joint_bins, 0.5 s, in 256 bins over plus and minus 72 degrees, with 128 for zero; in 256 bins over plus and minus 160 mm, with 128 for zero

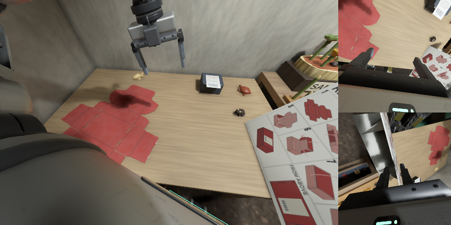R joints 128 67 -122 72 -48 106 -12, 411 -402 303, -17 47 -87, -29 82 50, 30. L joints 126 57 -109 113 -65 81 -101, 401 197 288, 9 -21 -97, 42 -88 22, 110. Torso joints 413. Base. Head 26 52. Camera 107 33 479, 55 27 -79, 44 -90 0

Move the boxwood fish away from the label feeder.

129 128 129 132 127 127 129 69 129 134 122 127 126 122 132 176 127 128 128 128 128 128
